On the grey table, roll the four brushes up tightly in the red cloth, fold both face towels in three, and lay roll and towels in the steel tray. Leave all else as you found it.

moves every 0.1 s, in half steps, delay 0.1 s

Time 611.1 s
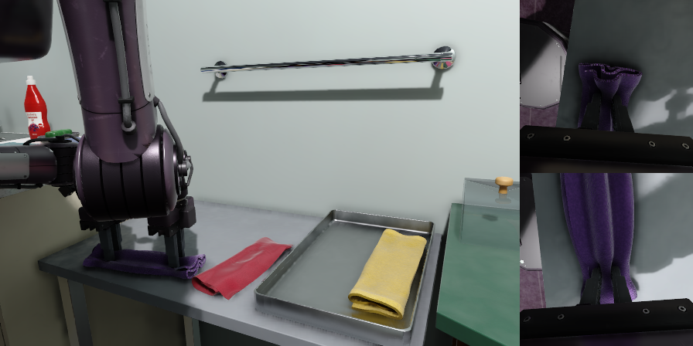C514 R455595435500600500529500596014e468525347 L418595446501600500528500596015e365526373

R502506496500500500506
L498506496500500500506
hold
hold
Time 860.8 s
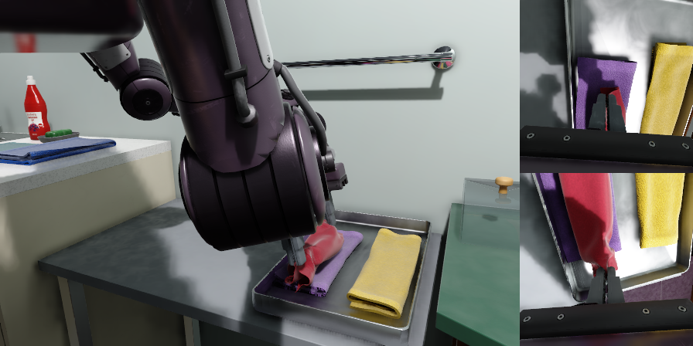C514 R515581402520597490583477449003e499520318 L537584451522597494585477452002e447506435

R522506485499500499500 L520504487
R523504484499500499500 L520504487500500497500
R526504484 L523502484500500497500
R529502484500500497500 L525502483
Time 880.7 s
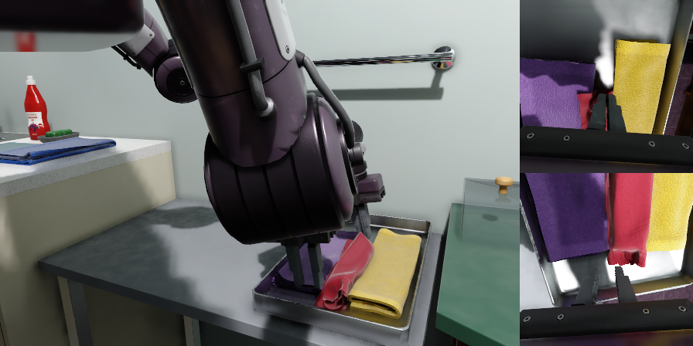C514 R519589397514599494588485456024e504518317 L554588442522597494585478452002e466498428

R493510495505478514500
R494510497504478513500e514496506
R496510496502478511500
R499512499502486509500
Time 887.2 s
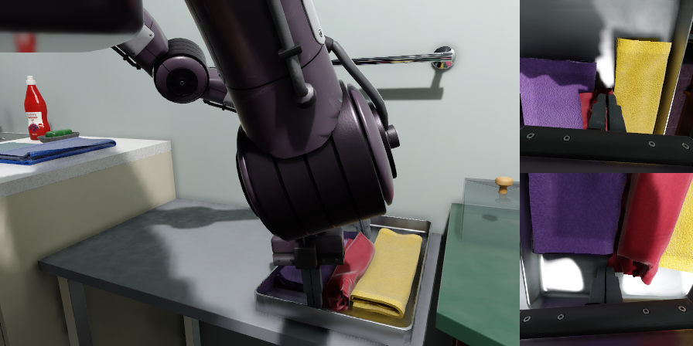C514 R521597394509599496596490475000e510517316 L554588442522597494585478452002e466498428

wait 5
R500502497
hold
hold
R500504497
hold
hold
hold
hold
R503502497
hold
R504504496
R506504497
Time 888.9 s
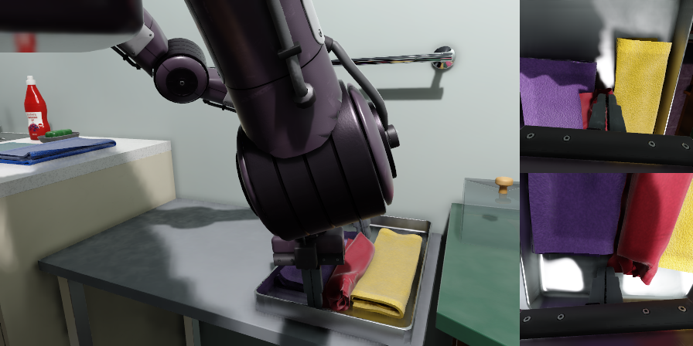C514 R521597394509599496596490475000e510517316 L554588442522597494585478452002e466498428

R507502496
R507502496
R506502495
R504500496
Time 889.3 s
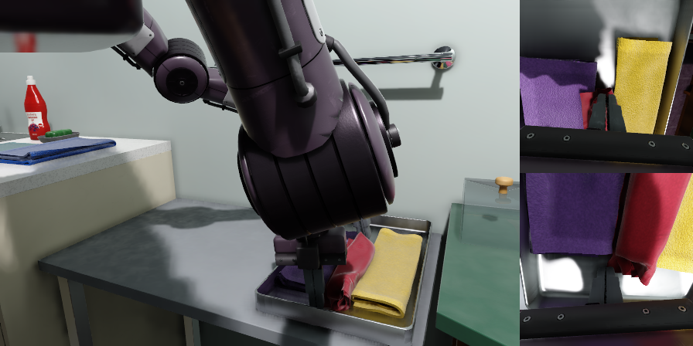C514 R522597394509599496596490475000e510517316 L554588442522597494585478452002e466498428

hold
hold
R500502497
hold
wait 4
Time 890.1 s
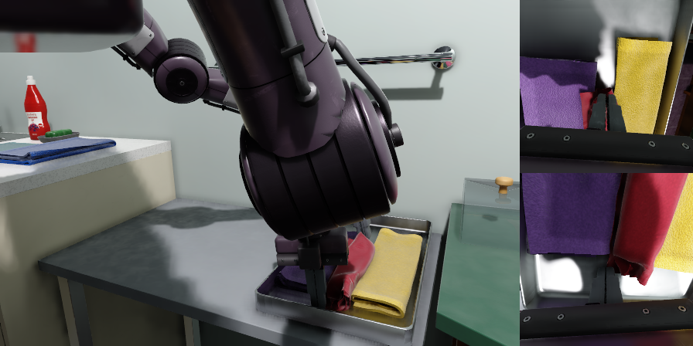C514 R522597394509599496596490475000e510517316 L554588442522597494585478452002e466498428

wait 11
R500500497503504506500
R503500497506508513500
R503498497509510516500
R500498497508508515500
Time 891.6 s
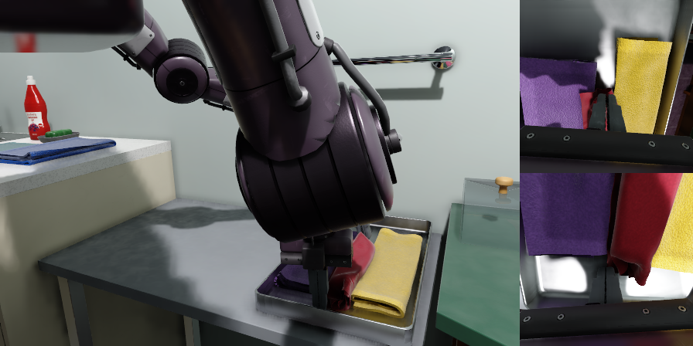C514 R523597394503600498596497471000e510517315 L555588442522597494585478452002e466498428

R499500499504504510500
hold
R499502499
R499504499
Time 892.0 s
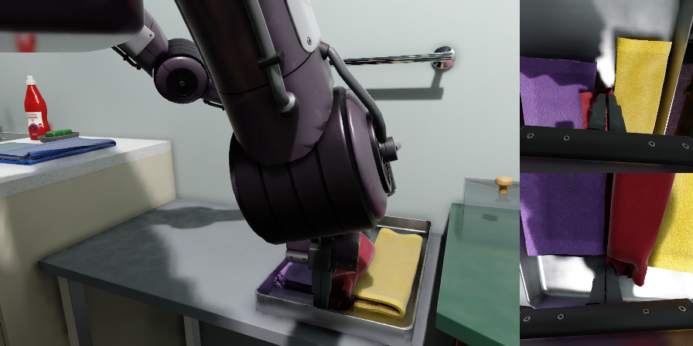C514 R523597394497600501595503468000e509518315 L554588442522597494585478452002e466499428

hold
R497504497
R494504500
R492504500
R489504499500500500500
R486504499
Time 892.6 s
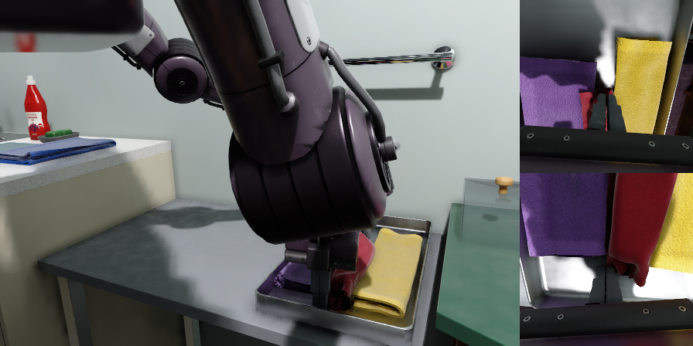C514 R523597394497600501595503468000e509518315 L554588442522597494585478452002e466498428

R486504499
R484504501
R482504501
R482504501
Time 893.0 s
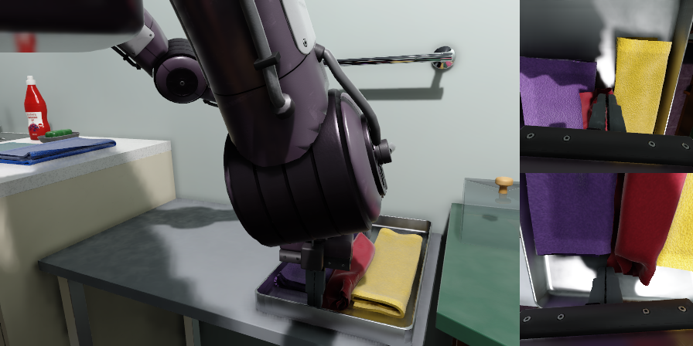C514 R520597395497600501595503468000e508518315 L554588442522597494585478452002e466498428

R486504499
hold
hold
R496504498
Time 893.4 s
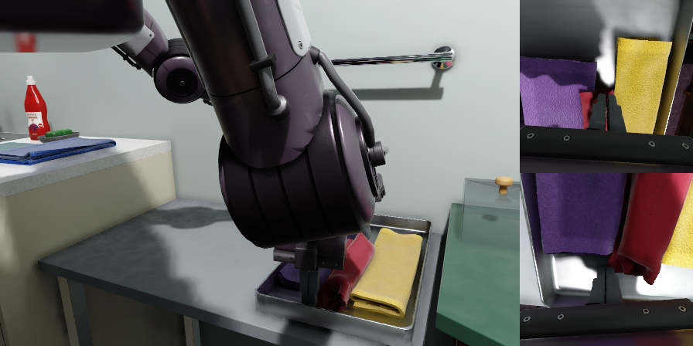C514 R518597395498600501595503468000e507518315 L554588442522597494585478452002e466498428

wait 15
R496498498499500499500
R497494497497500494517
R499494499
R500496497
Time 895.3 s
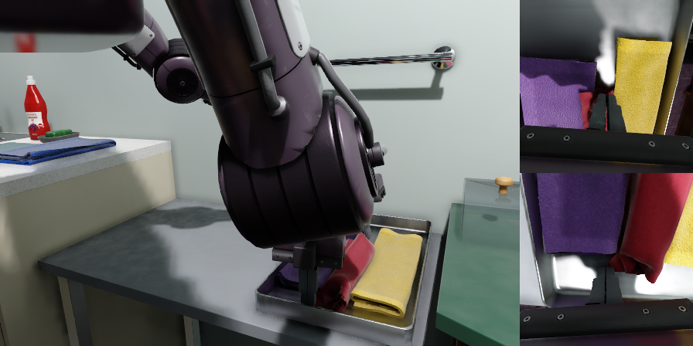C514 R518596395499600500595501468000e507518315 L555588442522597494585478452002e466499428

R501498499
R503498497
R506498497
R506498497
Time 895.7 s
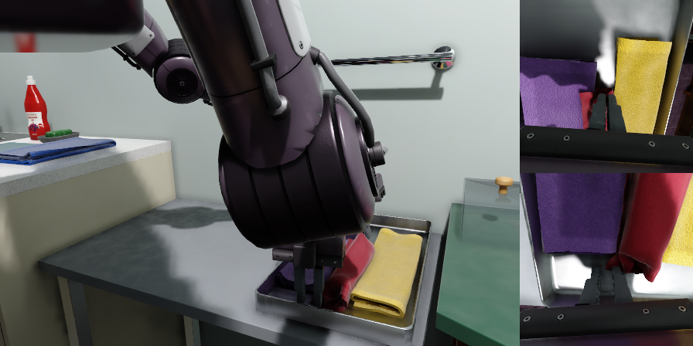C514 R519596395500600500595500468017e507518315 L554588442522597494585478452002e466499428

R506500497
R507500496
hold
R504498496
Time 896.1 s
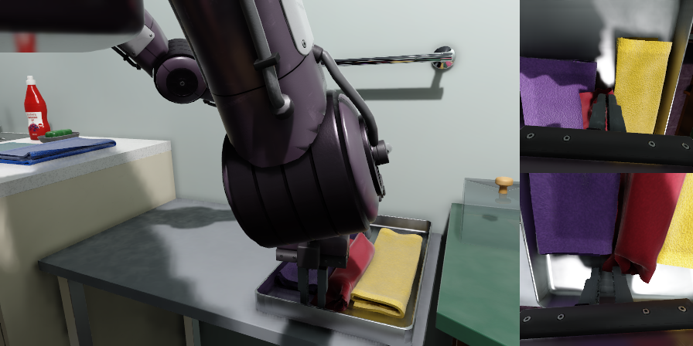C514 R520596395500600500595500468017e507518315 L554588442522597494585478452002e466499428

R503500497
hold
R499502499
R499502499
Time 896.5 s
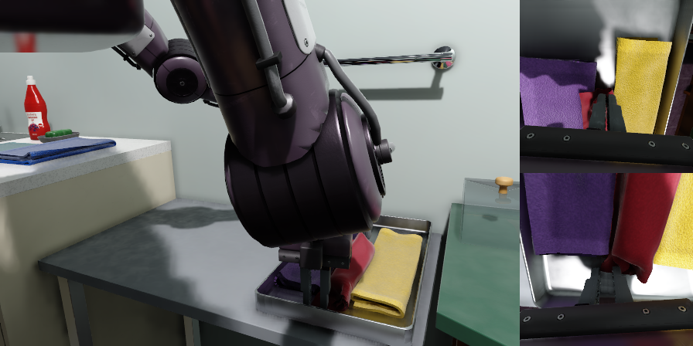C514 R521596394500600500595500468017e508518315 L555588442522597494585478452002e466499428

R500502497
hold
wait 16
R499502499
R499502499499500499500
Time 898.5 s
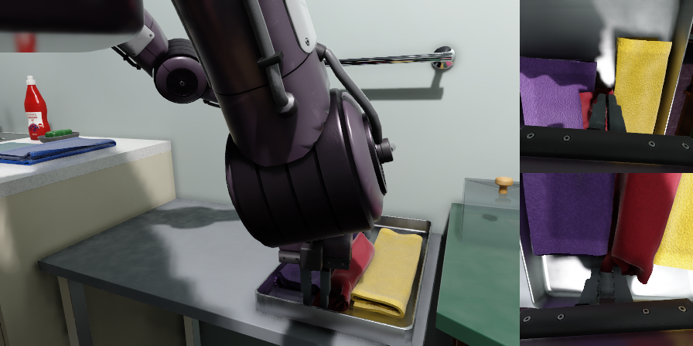C514 R521597394500600500595500468017e508518315 L554588442522597494585478452002e466499428

hold
R499504499499500499500
R499502499499500499500
R499502499499500499497
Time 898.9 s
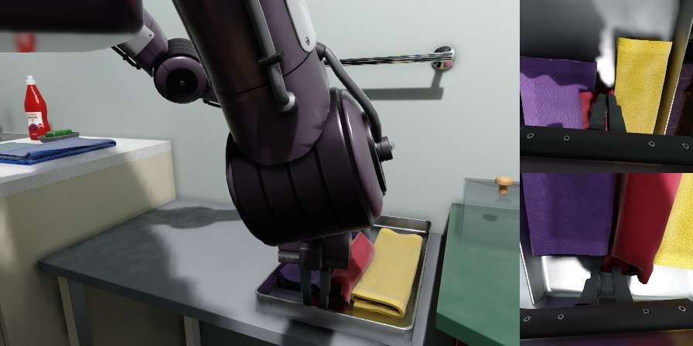C514 R521597394501600499595499468017e508518315 L554588442522597494585478452002e466498428

hold
hold
hold
R497502497500500500497
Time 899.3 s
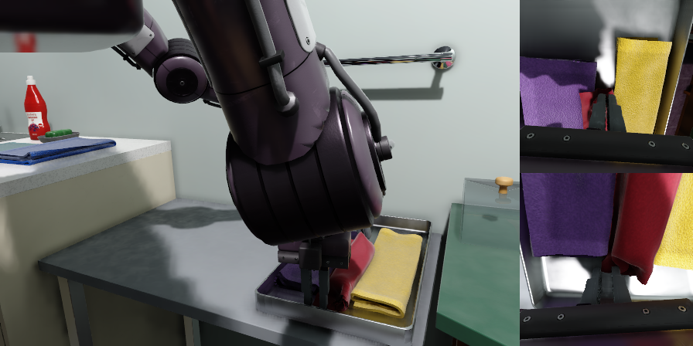C514 R521597395502600499595498468014e508518315 L554588442522597494585478452002e466498428

hold
R497504497500500500497
hold
R499504496500500500497
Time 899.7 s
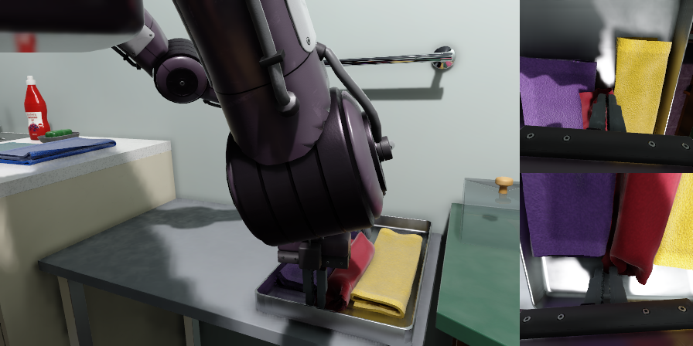C514 R521597395502600499595498468008e508518315 L554588442522597494585478452002e466498428

hold
R499502496
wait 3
R499504499
hold
R497502497
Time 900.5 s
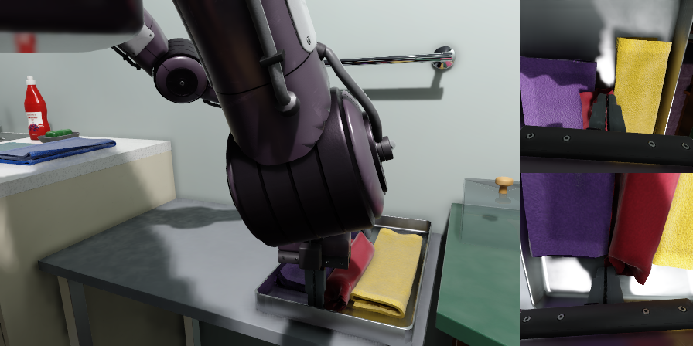C514 R521597395502600499595498468002e508518315 L554588442522597494585478452002e466498428

hold
hold
hold
R497504497
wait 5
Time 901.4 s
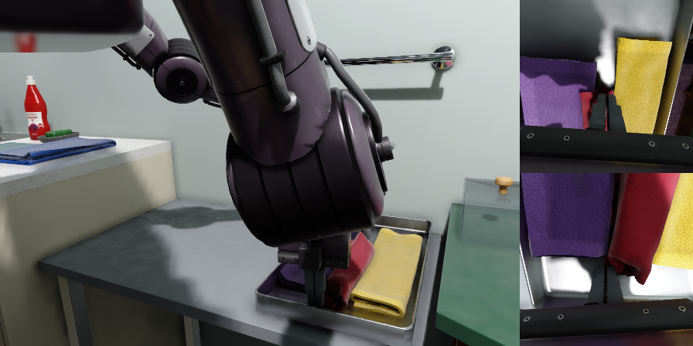C514 R521597395502600499595498468002e508518315 L554588442522597494585478452002e466498428

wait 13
R497502497499498501497
R497500497
R499496499
R499494499
R497490500500504497500
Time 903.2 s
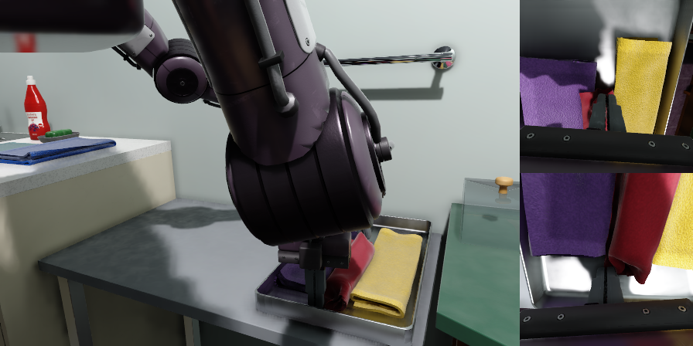C514 R521597394501600499595498469001e508518315 L555588442522597494585478452002e466499428

R497488500500506497500
R497488500499506499500
R497486500497506497500
R497484500499506496500
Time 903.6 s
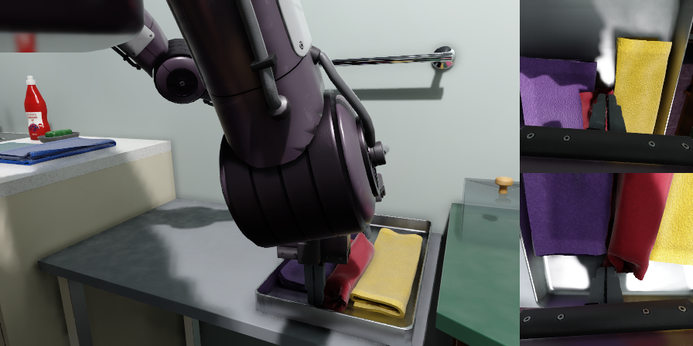C514 R521595395503600498594497465001e507518315 L554588442522597494585478452002e466499428

R497486500500506497500
R497486500499508496500
R497486500
R497486500499504499500
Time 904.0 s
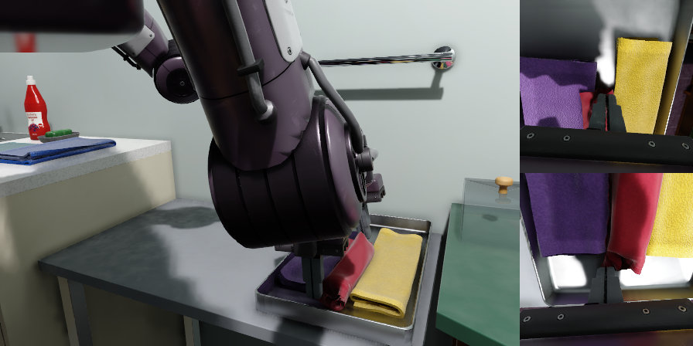C514 R521592395505600497592494460001e505519316 L554588442522597494585478452002e466499428

R497486500
R497488500
R499490499
R499488499
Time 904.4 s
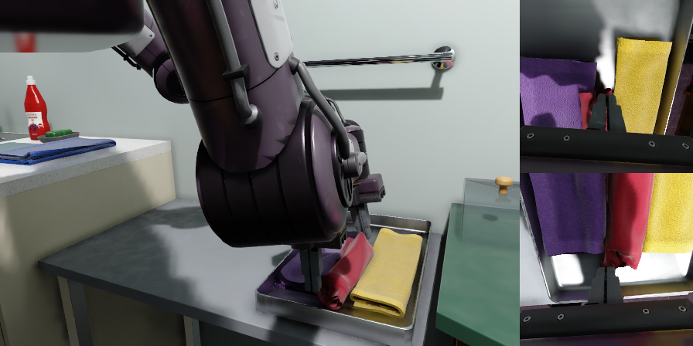C514 R520589395506600496591493459001e503519316 L554588442522597494585478452002e466499428

R499488499
R500488500
R499490501
R497494500
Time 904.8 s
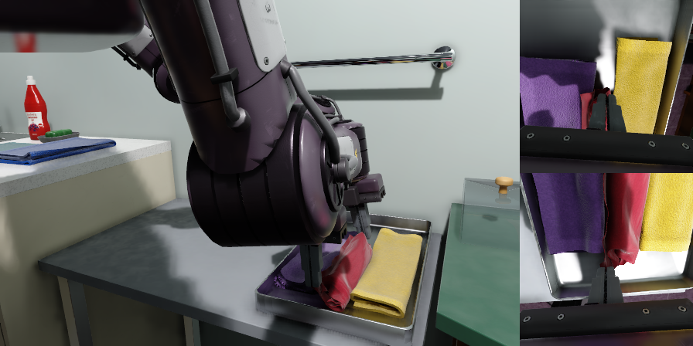C514 R521587395506600496591493459001e501519317 L554588442522597494585478452002e466499428

hold
hold
hold
hold
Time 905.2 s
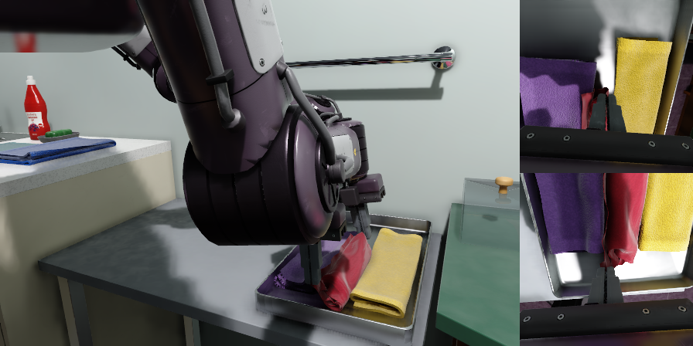C514 R520586396506600496591493459001e501519317 L554588442522597494585478452002e466499428

hold
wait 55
L496504498
L494508500
L494510500
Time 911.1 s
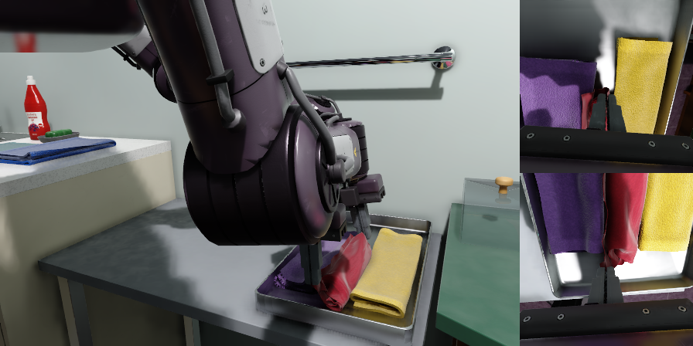C514 R520586395506600496591493459001e501519317 L554589442522597494585478452002e466498428

L496508498500500500500
L497506497
L497502497500500500511
hold
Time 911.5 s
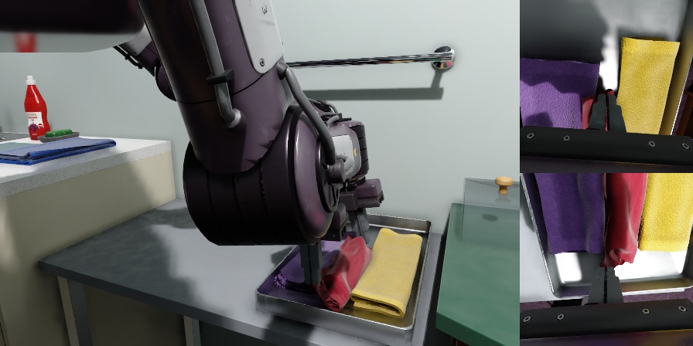C514 R520586396506600496591493459001e501519317 L554591443522597494585478452002e467498428

hold
L496498498
hold
hold
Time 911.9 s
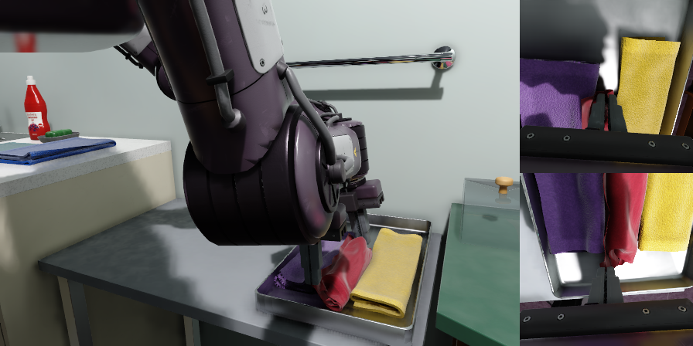C514 R520586395506600496591493459001e501519317 L554592443522597494585478452011e467498427

hold
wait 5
L497496497
L497488497
L496480498
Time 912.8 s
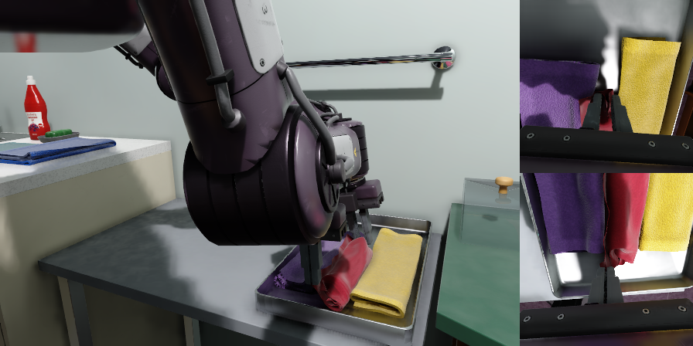C514 R520586396506600496591493459001e501519317 L554592443522597494585478452013e467498427

L494472500
L496466501
L496466501
L494474500500500500510
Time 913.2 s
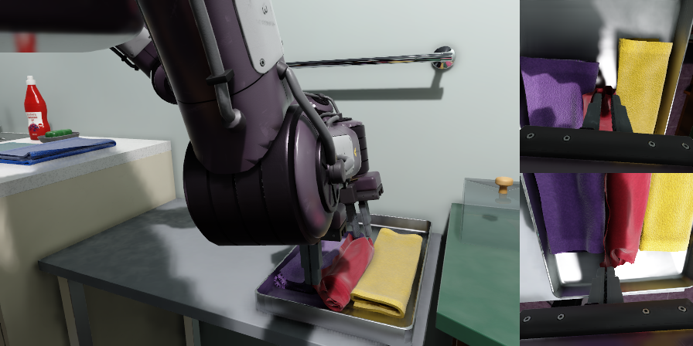C514 R520586396506600496591493459001e501519317 L554586443522597494585478452013e464499429

L490484501
L489490502500500503500e499502499
L483492505e497502500
L481494506e493502504
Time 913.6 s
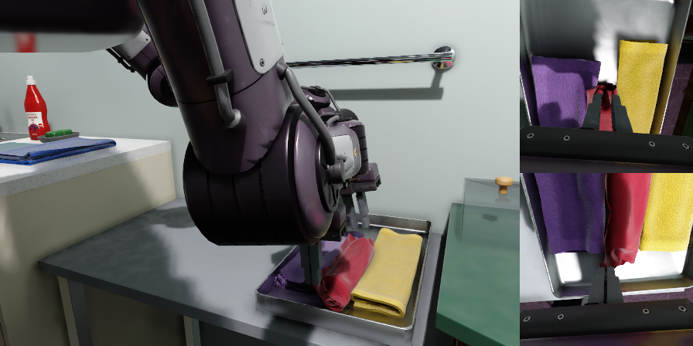C514 R520586395506600496591493459001e501520317 L552583444521598494585479452014e462500430

L477496510499500501500
L476496509
hold
L494498500
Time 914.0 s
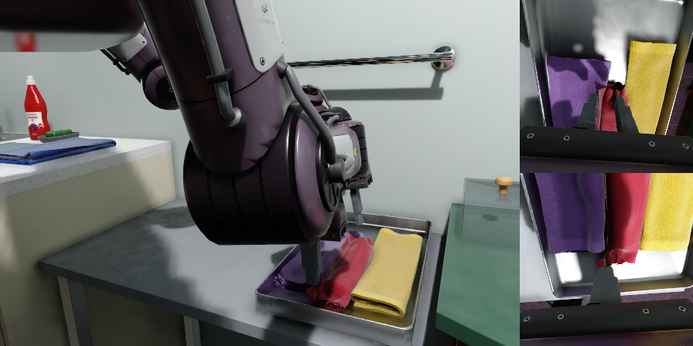C514 R520586395506600496591493459000e501519317 L548582446520598493585479452023e459502432

hold
R499498499500500500520 L499498499500500500492
R494498503498502491500 L496500498496500493500
R488500505494504484500 L494506500492500483500
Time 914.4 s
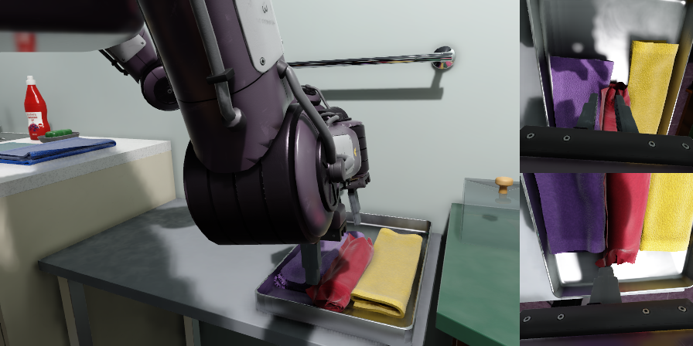C514 R520586395506600496591493459000e501519317 L547582447520598493585479452023e458502432

R487500506491504478500 L491510502490500480500
R485500508491504478500 L493508504488500478500
R490502507491504478500 L496506501488500478500
R491502505491504478500 L497506500488500478500
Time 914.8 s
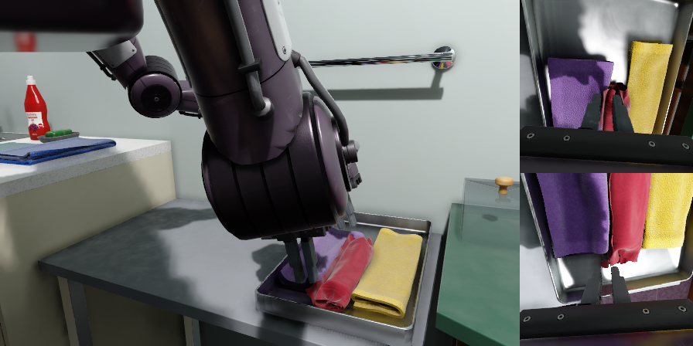C514 R518586397520597490588478457020e504518319 L546584447533593486581464454015e451505433

R494502503493504477500 L497506497488502478500
R497504500493504477500 L496506498490500480500
R499504499495504486500 L499506499494500487500
R500504500 L502504496497500494500
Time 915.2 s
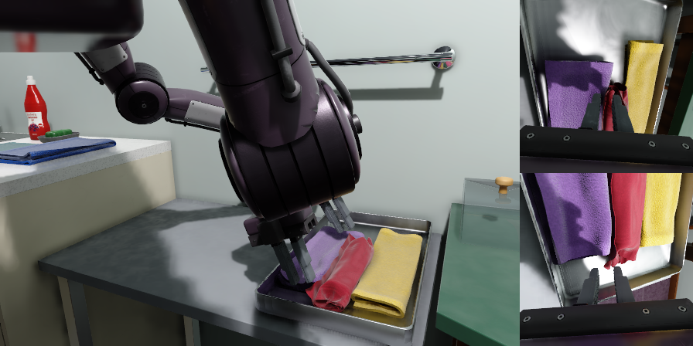C514 R517588398536592482581460457020e506516325 L546586448547585478574448458015e445508433

R503508497500500500500 L503502494
R504508496 L503504494
R502504496
L500498497
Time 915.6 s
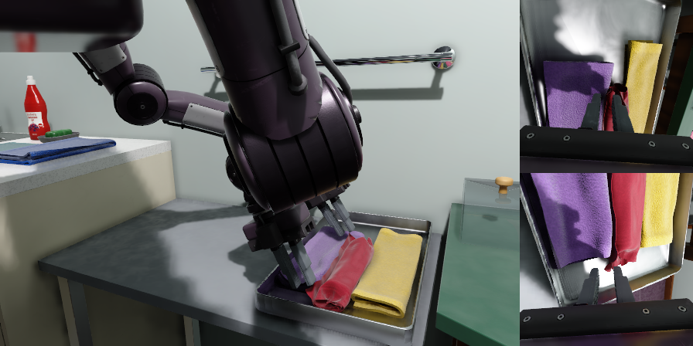C514 R517589399538591481579458456020e507515326 L546587447550584477573446458015e445508433

R499500499
hold
L499498499500500500497
hold
L499500499
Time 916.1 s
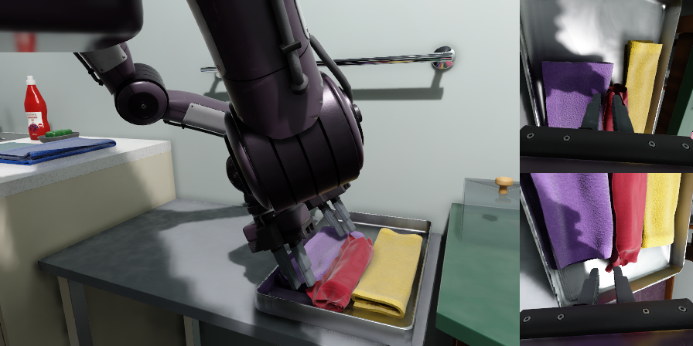C514 R517590399538591481580458456020e507515326 L546587447550584477573446458015e445508433

R500500494
R500502494499498499500 L499500499
R502502496 L500502497
R503502497500500500500 L500504497
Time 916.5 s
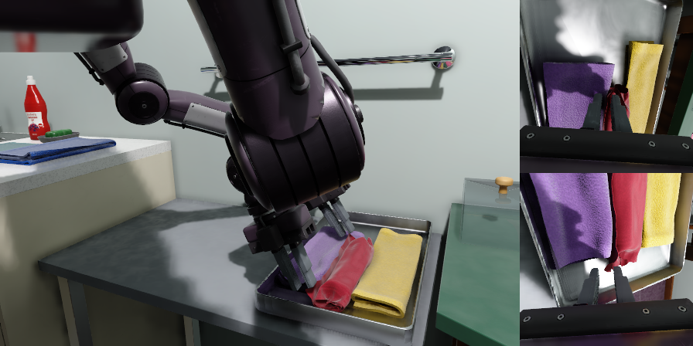C514 R517590398538591481580458457020e507515326 L546588448550584477573446458012e446508433

R502504496 L500504497
R503506494 L500502497
R504508496 L502502496
R504510496 L503504494
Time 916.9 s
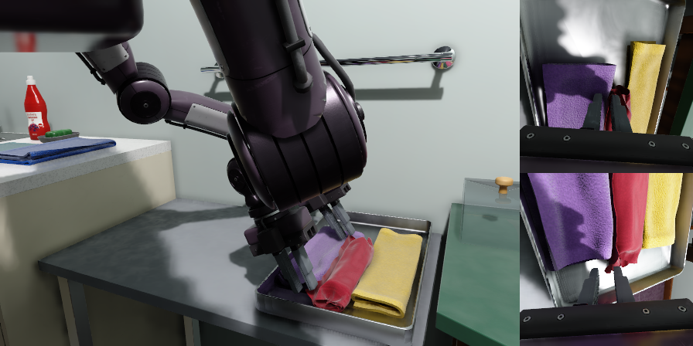C514 R518591398538591481580457457020e508515326 L547589448550584477573446458012e447508433

R504510496 L506506495
R503512494 L506506495
R502508496 L503502494
hold
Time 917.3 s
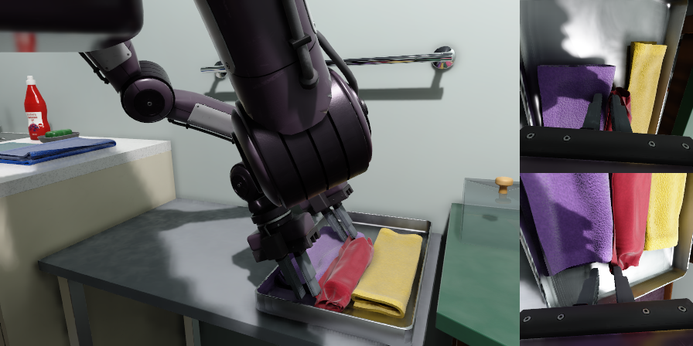C514 R519593397538591481580457457020e508514327 L548591447550584477573446458012e449507433

hold
R500498497
L499498499500500500497
R497492500
R493486501 L500498497501500499497
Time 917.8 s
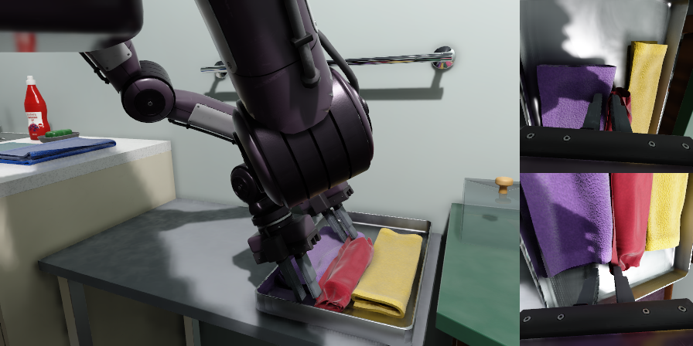C514 R519594397538591481580458457020e509514327 L548591447549584477573446458012e449507432

R491484502
R493484501 L499496496501500501497
R494486500 L499496496
R494488500 L499498496500500500497
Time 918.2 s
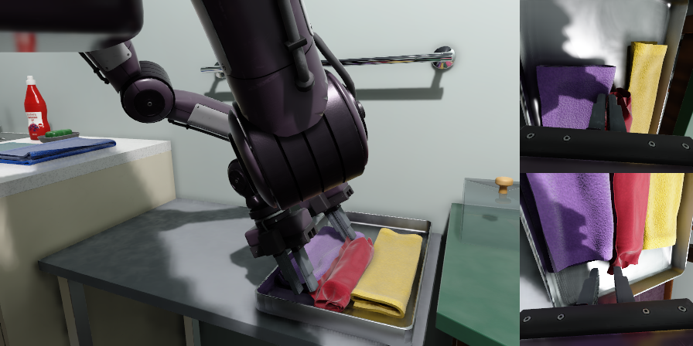C514 R518591398538591481580458457020e508514326 L548591447549584478573446458002e449507432

R496490498
R497492497 L499498499
L499496499500500500506
R500496497
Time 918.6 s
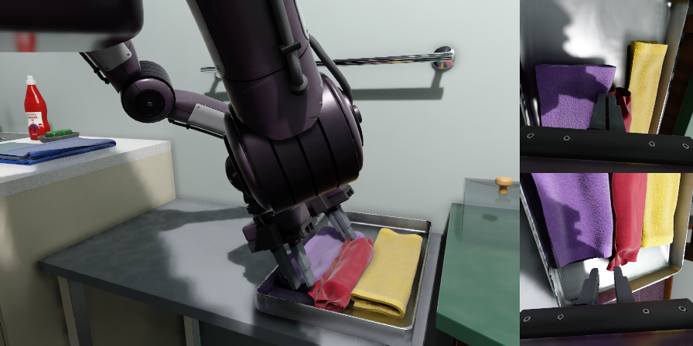C514 R517589398538591481580458457020e507515326 L548591447549584478573446458001e449507432

hold
R500496497
R503498497
R504498496
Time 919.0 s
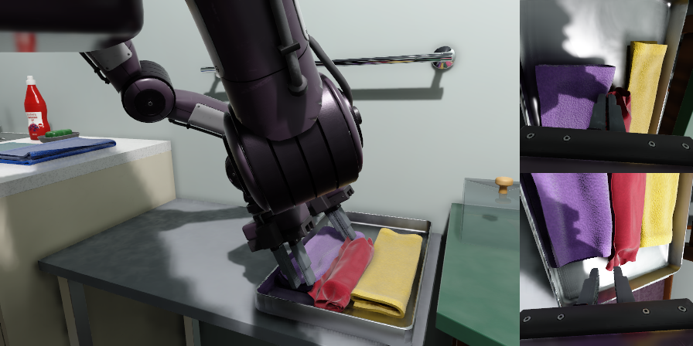C514 R517589398538591481580458457020e507515326 L548591447549584477573446458002e449507432

R504498496 L500498497
hold
hold
hold
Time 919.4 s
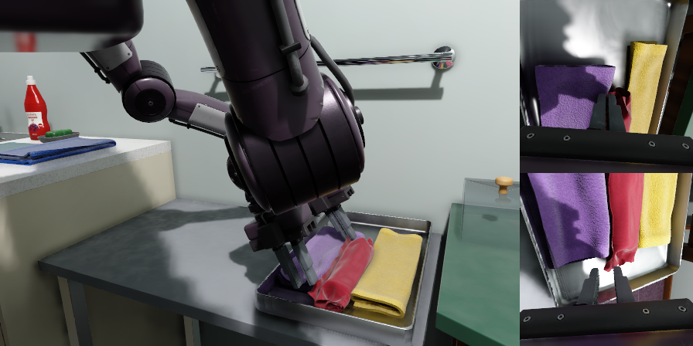C514 R518589398538591481580458457020e507515326 L548591447549584477573446458002e449507432

R502500496505502506500
R504502496508502512500
R506504495508500515500
R504504496506500513500
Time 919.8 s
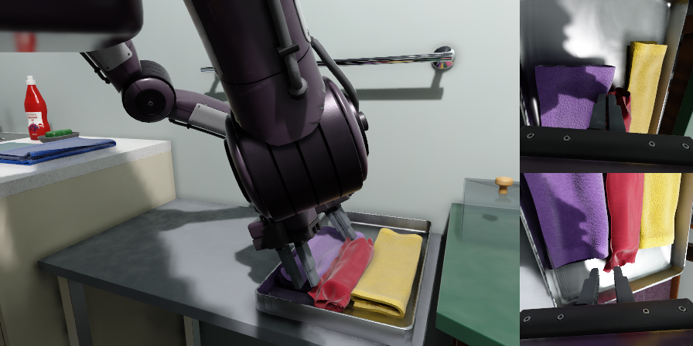C514 R518589398533593484582464455020e507516323 L548591447549584477573446458002e449507432

R503506494505500509500
R502506496
R502506496
R503508497
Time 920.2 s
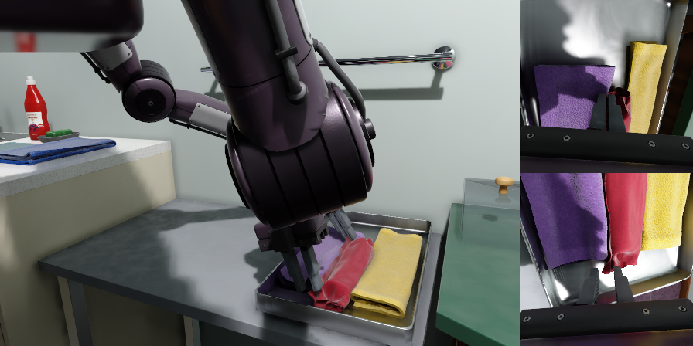C514 R519591397527595487583470454020e507516321 L548591447549584477573446458002e449507432

R503510497
R503510497
R502510496
R502510496
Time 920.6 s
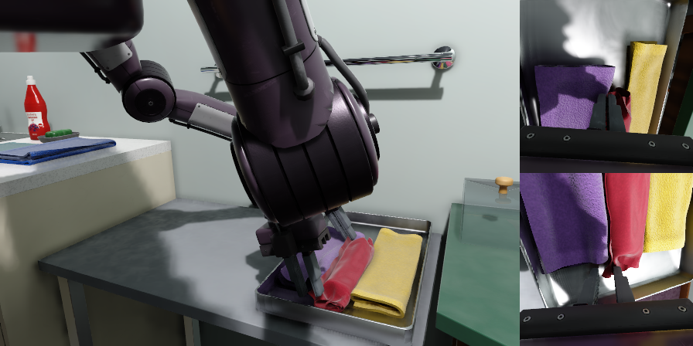C514 R520593397528595487583469454020e508516321 L548591447549584477573446458002e449507432

hold
hold
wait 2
R500502497
R501504499497500500496
